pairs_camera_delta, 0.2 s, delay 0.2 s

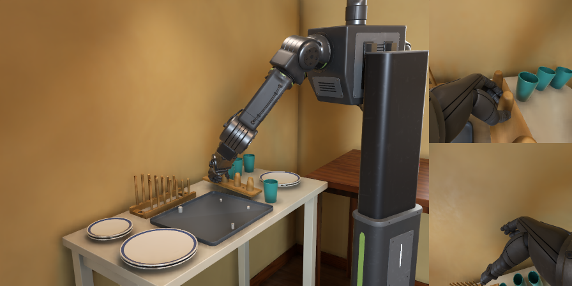R 269 -290 1789, -81 42 -42, -53 -18 83, 81, tips 13 -10 103, 18 89 104, 3 90 105, -11 90 102, -24 88 86. L 40 141 1681, 48 53 70, 78 12 -62, 22, tips 11 -20 104, 18 -55 106, 3 -55 105, -10 -49 102, -24 -52 92. Base. Camera 1386, -3 -97 -23

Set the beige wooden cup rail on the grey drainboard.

R: position x=+0 y=+0 z=+0 rotation rx=+0.1 ry=+0.0 rz=+0.0 | L: position x=+0 y=-15 z=-3 rotation rx=+0.2 ry=+0.1 rz=-0.1 grip=-15 thumb thumb_x=+5 thumb_y=-19 thumb_z=-6 index index_x=-1 index_y=+11 index_z=-3 middle middle_x=+0 middle_y=+4 middle_z=-1 ring ring_x=+0 ring_y=+0 ring_z=+0 little little_x=+1 little_y=+0 little_z=+0
